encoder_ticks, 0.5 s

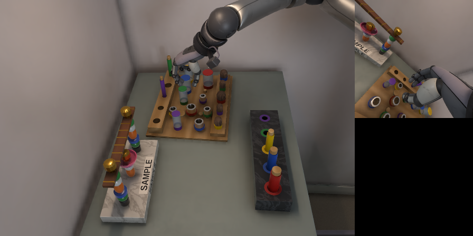R joints 115 63 68 104 -112 -69 61, 554 -259 176, 0 -1 -100, 96 -29 0, 25, tips 13 20 104, 20 58 105, 5 58 105, -8 34 55. Torso joints 732. Base. Camera 498 424 687, 10 -72 -68, -99 -5 -10
3355,2770,2825,3229,777,1268,2746,25,13,20,104,20,58,105,5,58,105,-8,34,55,732,0,0,2048

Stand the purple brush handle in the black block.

3257,2687,2847,2851,892,1405,2481,25,13,20,104,20,58,105,5,59,105,-8,34,55,731,0,0,2048
